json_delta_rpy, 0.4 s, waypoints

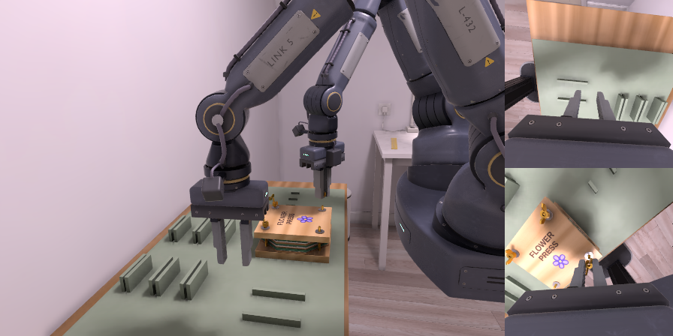R 347 -62 942, -1 0 -100, -61 -79 0, 12. L 463 299 962, -1 0 -100, 100 1 -1, 29. Base. Camera 299 776 1252, 25 -93 -28, -97 -24 -5

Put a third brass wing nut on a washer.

{"right": {"position": {"x": -0.8, "y": -0.9, "z": -0.5}, "grip": 0.00}, "left": {"position": {"x": 0.4, "y": -1.6, "z": 0.1}}, "base": {"forward": 0.0, "left": -0.1, "turn_left": 0.0}}
